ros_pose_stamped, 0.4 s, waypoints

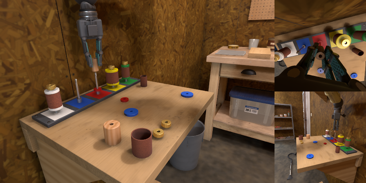R 924 -421 1028, 1 0 -100, -82 -58 0, 22. Base. Camera 631 208 1165, 19 -91 -37, -98 -19 -4
pose: {position: {x: 0.9244, y: -0.4208, z: 1.0282}, orientation: {x: -0.887, y: 0.461, z: -0.004, w: 0.000}}
gripper: {position: 0.0223}
base: {forward: 0.0000, left: 0.0000, turn_left: 0.000}

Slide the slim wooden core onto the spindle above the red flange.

pose: {position: {x: 0.9244, y: -0.4208, z: 0.9932}, orientation: {x: -0.887, y: 0.461, z: -0.004, w: 0.000}}
gripper: {position: 0.0126}
base: {forward: 0.0002, left: 0.0000, turn_left: 0.000}
